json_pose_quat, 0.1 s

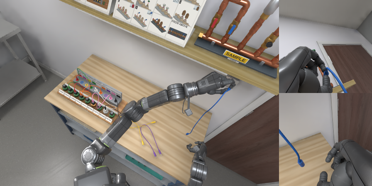R 617 106 1083, 2 69 -73, 100 -3 0, 12, tips 17 28 106, 18 66 108, 6 43 74, -10 40 66, -22 39 59. L 657 191 1536, 94 -31 -18, -16 6 -98, 1, tips 17 -35 106, 18 -57 109, 7 -45 63, -10 -43 56, -22 -42 51. Base. Camera 116 -18 2035, 28 49 -83, 93 -35 10
{"right": {"position": [0.617, 0.106, 1.083], "rotation": [0.257, -0.666, -0.648, -0.265], "gripper": 0.012, "thumb": [0.017, 0.028, 0.106], "index": [0.018, 0.066, 0.108], "middle": [0.006, 0.043, 0.074], "ring": [-0.010, 0.040, 0.066], "little": [-0.022, 0.039, 0.059]}, "left": {"position": [0.657, 0.191, 1.536], "rotation": [0.380, -0.447, 0.623, -0.518], "gripper": 0.001, "thumb": [0.017, -0.035, 0.106], "index": [0.018, -0.057, 0.109], "middle": [0.007, -0.045, 0.063], "ring": [-0.010, -0.043, 0.056], "little": [-0.022, -0.042, 0.051]}, "base": [0.000, 0.000, 0.000]}

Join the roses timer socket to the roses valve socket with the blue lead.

{"right": {"little": [-0.021, 0.039, 0.059]}, "left": {"gripper": 0.000, "thumb": [0.018, -0.041, 0.103], "index": [0.020, -0.051, 0.105], "middle": [0.007, -0.044, 0.062], "ring": [-0.011, -0.042, 0.056]}, "base": [0.000, 0.000, -0.001]}
